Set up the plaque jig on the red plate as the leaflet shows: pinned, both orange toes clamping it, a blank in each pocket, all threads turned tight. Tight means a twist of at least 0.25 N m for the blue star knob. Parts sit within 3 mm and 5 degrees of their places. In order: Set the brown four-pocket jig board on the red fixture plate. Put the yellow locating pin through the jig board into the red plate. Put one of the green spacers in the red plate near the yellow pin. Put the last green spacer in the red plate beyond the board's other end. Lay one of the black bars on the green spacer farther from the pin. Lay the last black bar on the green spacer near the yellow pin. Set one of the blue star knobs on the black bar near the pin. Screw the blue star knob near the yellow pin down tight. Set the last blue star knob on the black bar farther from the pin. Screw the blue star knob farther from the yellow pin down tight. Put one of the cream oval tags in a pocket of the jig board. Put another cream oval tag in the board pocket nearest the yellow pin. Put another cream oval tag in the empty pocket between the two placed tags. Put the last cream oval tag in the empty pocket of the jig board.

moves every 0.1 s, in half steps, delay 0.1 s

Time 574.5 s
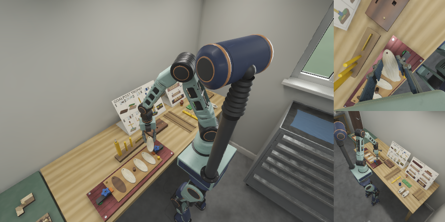C540 R464709415501600501598499518047e511569391

R425498399498468502500e471518460
R425498399498468502500
R425500399498468502500
R426500401500468502500
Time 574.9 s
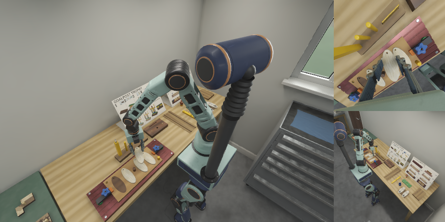C540 R447709392501600501591499541047e504573381

R427502399500468502500
R427508399498468502500
R428516404498470502500
R439532417500474502500
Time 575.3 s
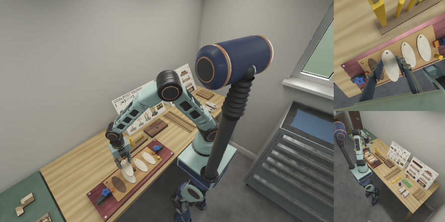C540 R431710370501600501578499562047e496580373

R454544435500480502500
R473544462498488502500
R488538486
R498522500
